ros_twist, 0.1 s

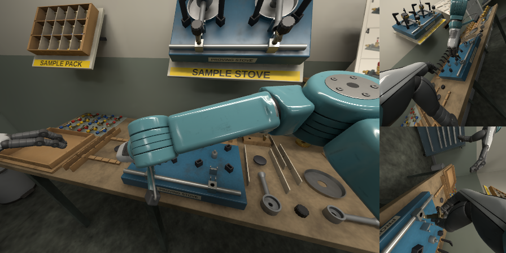R 487 136 139, 56 -13 -82, 21 98 -1, 5, tips 14 36 124, 20 59 126, 4 54 125. L 410 384 186, 18 -19 -96, -65 72 -26, 96, tips 16 36 106, 21 -130 107, 4 -130 108. Base. Head 0 33. Camera 213 0 435, 84 0 -54, 0 -100 0

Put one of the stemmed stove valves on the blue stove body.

right_twist: {linear: {x: 0.000, y: 0.000, z: 0.000}, angular: {x: 0.00, y: 0.00, z: 0.00}}
right_gripper: {position: 0.000}
right_thumb: {thumb_x: 0.000, thumb_y: 0.000, thumb_z: 0.000}
right_index: {index_x: 0.000, index_y: 0.000, index_z: 0.000}
right_middle: {middle_x: 0.000, middle_y: 0.000, middle_z: 0.000}
left_twist: {linear: {x: 0.000, y: 0.000, z: 0.000}, angular: {x: 0.00, y: 0.00, z: 0.00}}
left_gripper: {position: 0.096}
left_thumb: {thumb_x: 0.000, thumb_y: 0.000, thumb_z: 0.000}
left_index: {index_x: 0.000, index_y: 0.000, index_z: 0.000}
left_middle: {middle_x: 0.000, middle_y: 0.000, middle_z: 0.000}
cmd_vel: {linear: {x: 0.000, y: 0.000}, angular: {z: 0.00}}
head: {pan: 0.00, tilt: 0.00}
